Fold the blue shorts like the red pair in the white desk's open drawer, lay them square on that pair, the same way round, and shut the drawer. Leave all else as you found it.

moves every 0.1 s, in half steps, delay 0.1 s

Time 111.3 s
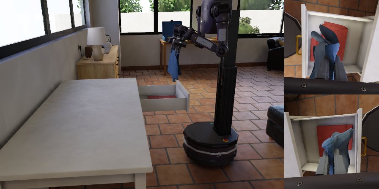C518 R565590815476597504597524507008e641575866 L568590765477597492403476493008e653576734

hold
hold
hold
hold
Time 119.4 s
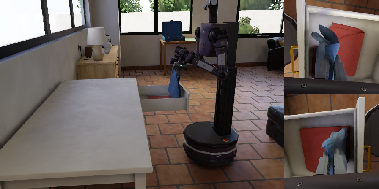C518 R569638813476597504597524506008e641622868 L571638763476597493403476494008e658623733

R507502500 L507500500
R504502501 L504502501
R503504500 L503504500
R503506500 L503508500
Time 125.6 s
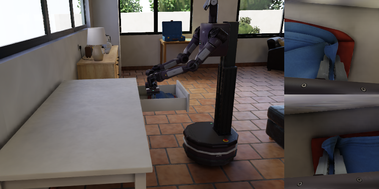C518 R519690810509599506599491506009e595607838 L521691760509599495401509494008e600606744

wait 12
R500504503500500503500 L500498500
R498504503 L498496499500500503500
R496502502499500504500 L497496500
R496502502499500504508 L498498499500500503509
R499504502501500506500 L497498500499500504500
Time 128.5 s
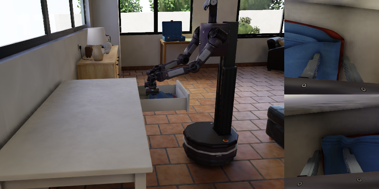C518 R514690810496600505600504506046e597609841 L516690760496600495400496494046e603608742

R492492501500500507503 L493492500501500506503
R493490500 L493490500499500504500
R494490501499500504500 L493488500499500504500
R493484500499500504500 L493484500499500504500
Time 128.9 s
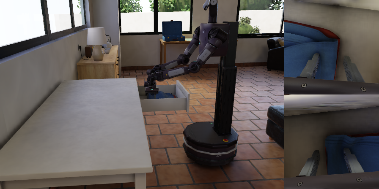C518 R512688810491599505599509506049e598610842 L514688759492600494401492494049e603608742

R493482500501500506500 L494482498501500506500
R494476498501500506500 L496476499501500506500
R497472500499500504500 L497472500499500504500
R500468500 L499468502499500504500
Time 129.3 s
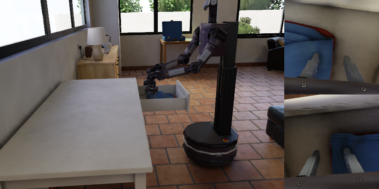C518 R510684810488599505599512506049e599611843 L512684759489599494401488494049e605610741

R502464501500500503500 L503464500
R506460502500500503500 L506460499
R509460502500500503500 L507458500499500502500
R506474502 L504472501
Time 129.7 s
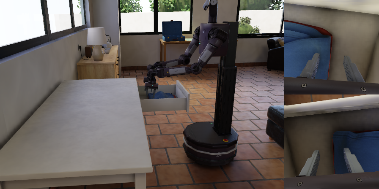C518 R510676810486599505599514506049e601613844 L513676759487599494401487494049e607611740

R503490500
hold
hold
R507484500499500502503 L509486502502500501503
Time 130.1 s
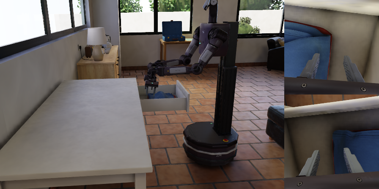C518 R511674810485599505599514506049e601613844 L513674759487599494401486494049e607611740

R512468501499500502506 L516470502500500503505
R518460503 L519462501
R519458501499500502509 L519460501500500503509
R522458501500500503500 L522460501500500503500
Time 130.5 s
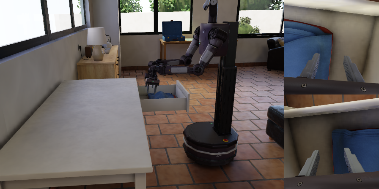C518 R513668810484599504599515506058e605615845 L515668759485599494401485494058e612614740

R524456501500500503505 L526458502500500503505
R530456502 L529456501
R532454504499500502508 L532456504499500502508
R536454502500500503500 L536456504498500503500
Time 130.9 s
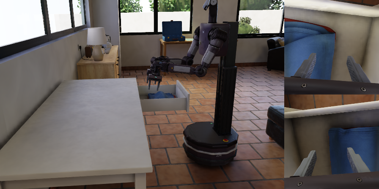C518 R519658810482598504598517506070e610617847 L521659760483598494402483493070e618617740

R540456502500500503508 L540454502499500504508
R542458504499500504500 L543456502500500503500
R545460503499500504509 L545460503500500503509
R543466502 L542468504
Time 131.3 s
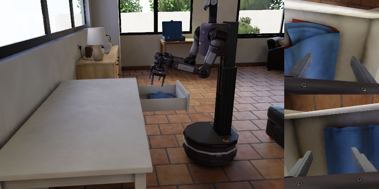C518 R527649811479598504598520506086e617620849 L530649760480598494402480494086e625620741

R539472501502500501508 L540472502499500502508
R535476503500500503500e517504517 L536476502500500503500
R535480503500500503508 L533478502500500503508
R533482502 L530482502
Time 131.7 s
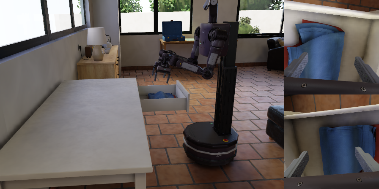C518 R535643811477597504597522506103e622621853 L538643761478597494403478494103e632622741

R529484501499500502506 L530486502499500502506e518504489
R524488501 L526488502
R522492501500500503500 L522490501500500503500
R513494502 L513494502
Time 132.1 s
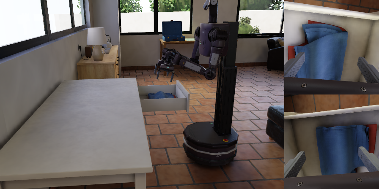C518 R541640811476597503597524506110e625622855 L544640761477597494403476494110e636622740

R506498502
hold
hold
L501498498
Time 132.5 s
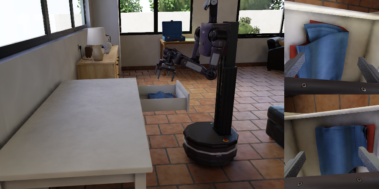C518 R542640812475597504597524506110e626622855 L545640761476597494403476494110e637622739

hold
R503500500501496498500 L502498497
R503506500501488496500 L503496492
R503510500501482496500 L504494488
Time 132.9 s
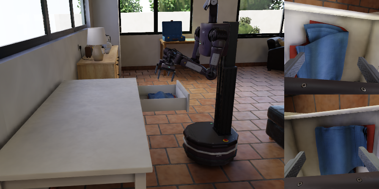C518 R542640812476597503597523508110e626622854 L545640761476597494403476494110e637622740

R504512498502480497500 L505494484
R504512498502480497500 L505494484502502501500
R504514498502480494500 L505494484
R505516496502478494500 L506494482501500498500
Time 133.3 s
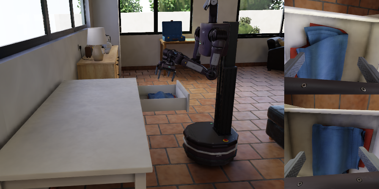C518 R543643811479598501595520523110e628622851 L545639757475597495403475494110e638623741

R507516498502476494500 L506494482501500498500
R507516498502476494500 L507494480
R506518495502476494500 L508494479502500501500
R506520495502476497500 L507494478
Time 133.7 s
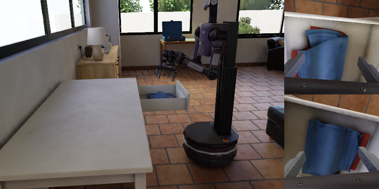C518 R544647811484599500590515540110e629623847 L546638753476597496403476494110e640623742

R508522496502474497500 L505496476
R508524496504472495500 L506496475502502501500
R510524493504470495500 L509494472
R512526491504470495500 L509494467500500503500
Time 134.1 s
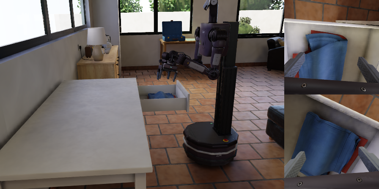C518 R545652809488599499580511558110e631623846 L547637748475597497403475495110e642623744

R513528489504470495500 L510496465
R514530488504468495500 L509496467500500503500
R515532486502468494500 L509496467
R515532486502468494500 L508496469
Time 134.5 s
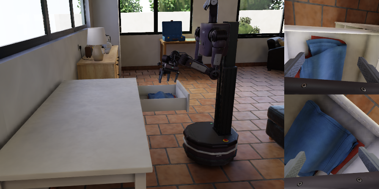C518 R548660806493600499562505578110e631622844 L549636739474596498404474494110e644623746

R512530487502468497500 L508498476500500503500
R512530487502468497500 L507498480
R514528488501470496500 L507498483
R512528487499472494500 L506498485
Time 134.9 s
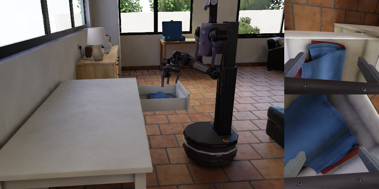C518 R551667803496600499542502591110e631622843 L551636734472596498404472494110e645623748

R511528485499474494500 L505498486499500502500
R511528485501474496500 L504498488
R512528484501472496500 L505498489
R512526487499472494500 L506498492500500503500
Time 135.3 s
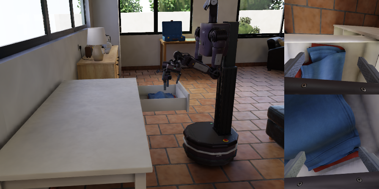C518 R553672800500600499525500597110e630622842 L551636732472596498404472495110e646623749

R511524488499474494500 L504498495
R509522492501476496500 L502500497
R508522493501482496500
R509520494500488497500 L503498500
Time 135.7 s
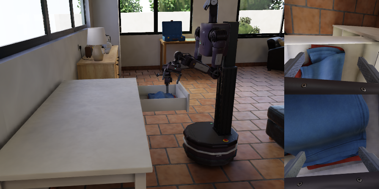C518 R554678798504600500506500600110e628622842 L552636730471596498405471494110e646623750

R509518494500492497500
R508518496500496497500
R506516495500496497500
R508514496
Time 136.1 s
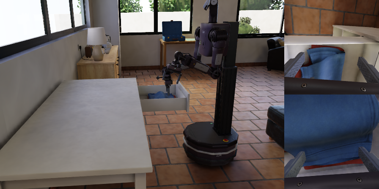C518 R556682796507600500500500600110e626621842 L552636730471596498405471494110e646623750

R508514496500496500500
R508514499498496499500
R507512498500496497500
R508510499
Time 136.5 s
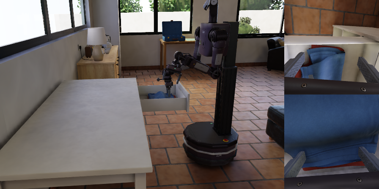C518 R557686796508600500497500600110e626621842 L552636730471596498405471494110e646623750

R506508499500498500500
R506506499498498499500
R503502500
R502500501
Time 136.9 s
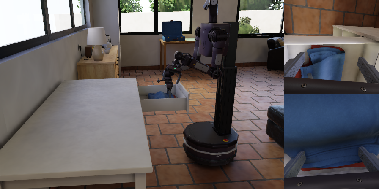C518 R558688795509600500496500600110e626621842 L552636730471596498405471494110e646623750

hold
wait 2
R502500501
R502502501
R502502501
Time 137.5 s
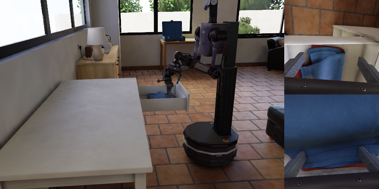C518 R558688795509600500496500600110e626621843 L552636730471596498405471494110e646623750

R502502501
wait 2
R502500501
hold
R502502501
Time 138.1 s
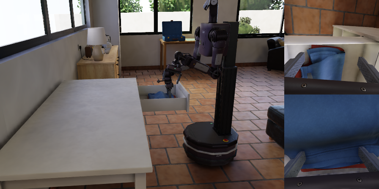C518 R558689795509600500496500600110e626621843 L552636730471596498405471494110e646623750

hold
R502502501
hold
R502502501
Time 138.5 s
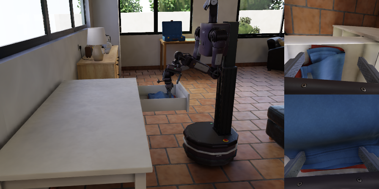C518 R558689795509600500496500600110e625621843 L552636730471596498405471494110e646623750

R502502501
hold
R502500501
hold
R503502500
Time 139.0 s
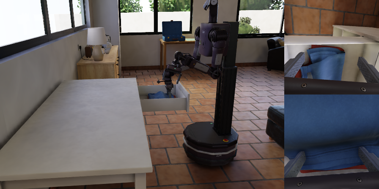C518 R558690795509600500496500600110e625621843 L552636730471596498405471494110e646623750

hold
R502500501
hold
R502500501
hold
R502502501
hold
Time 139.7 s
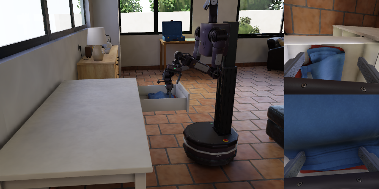C518 R558690795509600500496500600110e625621843 L552636730471596498405471494110e646623750

hold
hold
R502500501
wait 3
R502502501
hold
hold
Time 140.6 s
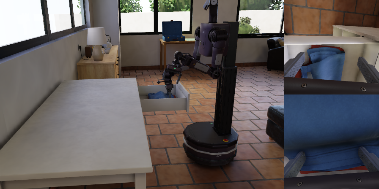C518 R558691795509600500496501600110e625621844 L552636730471596498405471494110e646623750

hold
R502502501
hold
hold
hold
R502502501
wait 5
R502502501
hold
hold
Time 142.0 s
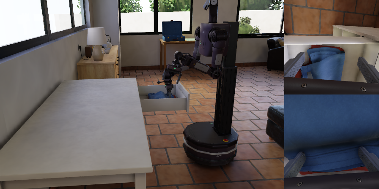C518 R558691795509600500496501600110e625621844 L552636730471596498405471494110e646623750

hold
R502500501
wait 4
R504502501
R506502502
R507502500
R509502502
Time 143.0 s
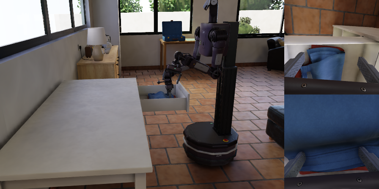C518 R559691795509600500496501600110e625622844 L552636730471596498405471494110e646623750

R510500503
R512502501
R512502501
R512502501
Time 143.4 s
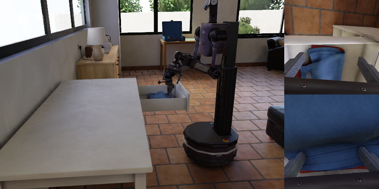C518 R560691795509600500496501600110e626622844 L552636730471596498405471494110e646623750

R513502502
R513502502
R512502501
R512502501
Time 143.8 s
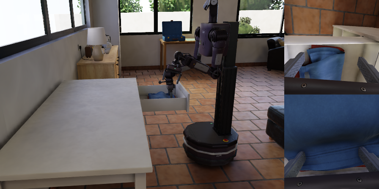C518 R562691795509600500496501600110e628622845 L552636730471596498405471494110e646623750

R513502502
R513502502
R512502501
R510502500
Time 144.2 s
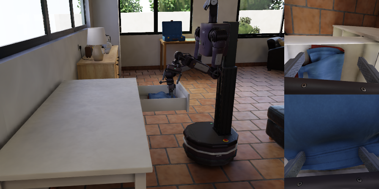C518 R564691795509600500496501600110e629622845 L552636730471596498405471494110e646623750

R509502502
R509500502
hold
hold
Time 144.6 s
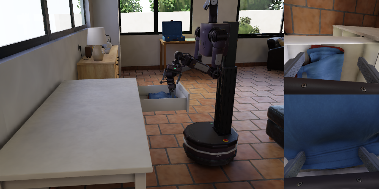C518 R565691795509600500496500600110e630622846 L552636730471596498405471494110e646623750

hold
R503498502
R503494502502500501500
R502488501
R502482501
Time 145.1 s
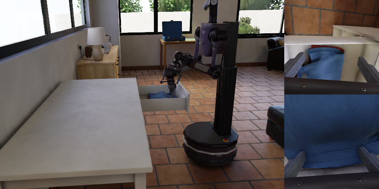C518 R565690796508600501496500600110e631623846 L552636730471596498405471494110e646623750

R502478501
R500472500500498503500 L502500501
R500466500501498506500
R499460502500500510500
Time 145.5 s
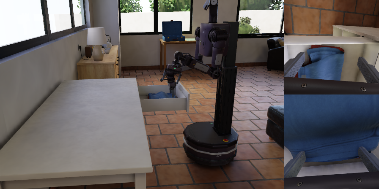C518 R565684796506600501495499600110e633623845 L552636730471596498405471494110e646623750

R498448503499500514500
R496440505498500516500
R494434505498500516500
R494432505500500517500
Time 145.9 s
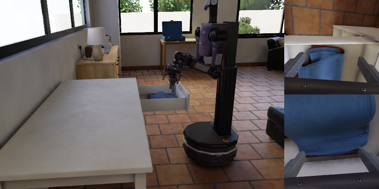C518 R564671796495600500495500600110e637623847 L552636730471596498405471494110e646623750

R491432506499500522500
R490436507499500524500
R488438509499500524500
R487438508497500525500
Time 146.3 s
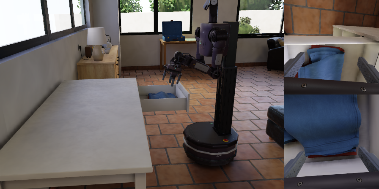C518 R561657798477597500495499600110e638623853 L552636730471596498405471494110e646623750

R486440505498500523500
R488444503499500522500
R489448502497500520500
R490452500499500519500
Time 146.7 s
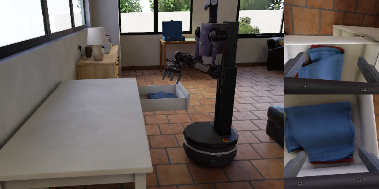C518 R558645799461592498495500600110e634623860 L552636730471596498405471494110e646623750

R491458498500500517500
R490460500498500516500
R491464498499500514500
R494470498499500512500
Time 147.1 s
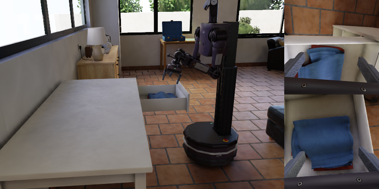C518 R556636798450587497495500600110e629621865 L552636730471596498405471494110e646623750

R497482500500500507500
hold
hold
R492516497499500494500
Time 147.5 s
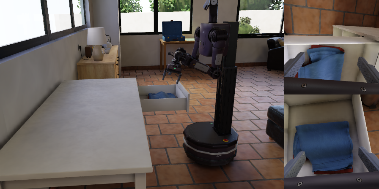C518 R555634798447585497495500600110e627621867 L552636730471596498405471494110e646623750

R484532495501500488500
R478542493501500486500
R475546494500500483500
R476550495500500483500
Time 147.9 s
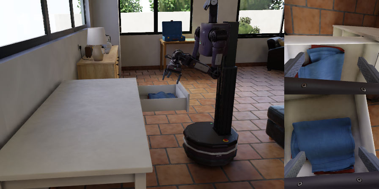C518 R550643797457590498495500600110e627622860 L552636730471596498405471494110e646623750

R478554493500500483500
R475556494501500481500
R472560494501500478500
R473566493501500478500
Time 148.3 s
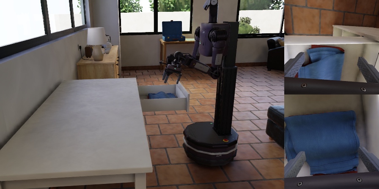C518 R543658795474596498495500600110e624622851 L552636730471596498405471494110e646623750

R470568493501500481500
R474566495501500481500
R480560497500500480500
R487550498500500483500
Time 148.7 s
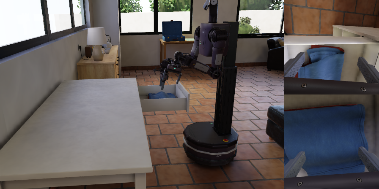C518 R538671794487599499496500600110e616619845 L552636730471596498405471494110e647623750

R494538498499500487500
R497530500500500490500
R499526502500500493500
R502522501501500496500 L502498501
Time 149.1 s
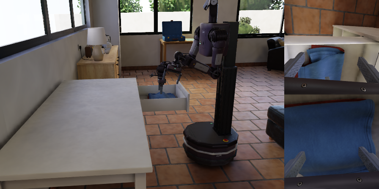C518 R537678794496600500495500600110e611617843 L552636730471596498405471494110e647623750

R502516501501500496500
R502512501499500494500
R502506501499500494500
R502502501
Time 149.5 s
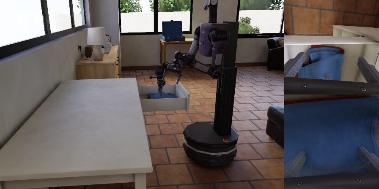C518 R537682794500600500495500600110e609616842 L552636730471596498405471494110e647623750

hold
hold
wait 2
R502502501
R503508502
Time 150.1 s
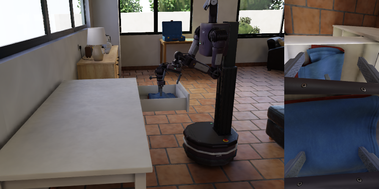C518 R537682794500600500495500600110e609616842 L552636730471596498405471494110e647623750

R503510502
R504510501
R506510502502500501500
R506510502
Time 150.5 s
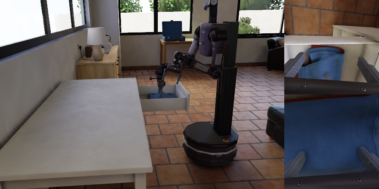C518 R538684794500600500495500600110e609616843 L552636730471596498405471494110e647623750

R506510502
R506510502e503502500
R506510502
R507510500
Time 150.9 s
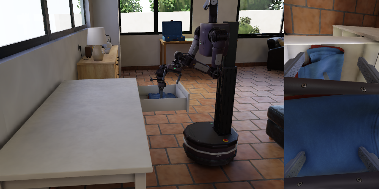C518 R539687794500600500495500600110e609617843 L552636730471596498405471494110e647623750

R509508502
R509508502
R509508502
R509510502
